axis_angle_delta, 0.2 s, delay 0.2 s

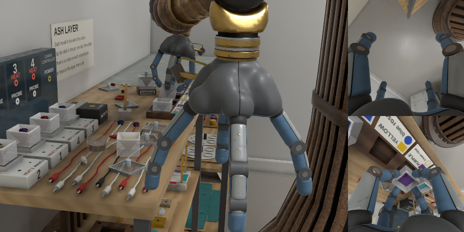R 450 -274 85, 20 15 -97, 13 98 17, 52, tips 0 -36 178, 36 0 178, 0 36 178, -35 0 178. L 336 653 139, 0 0 -100, 0 -100 0, 195, tips 0 110 179, 110 0 179, 0 -110 179, -110 0 179. Camera 407 1224 399, 2 -96 -27, -100 -2 3

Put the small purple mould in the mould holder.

right position: -0.1 0.0 -0.6; rotation: 0.58 0.78 -0.25 0.2; gripper: 3.7; thumb: 0.0 0.4 -0.1; index: -0.6 0.0 -0.2; middle: 0.0 -0.5 -0.2; ring: 0.5 0.0 -0.2
left position: 0.0 0.0 0.0; rotation: -0.90 -0.25 -0.36 0.1
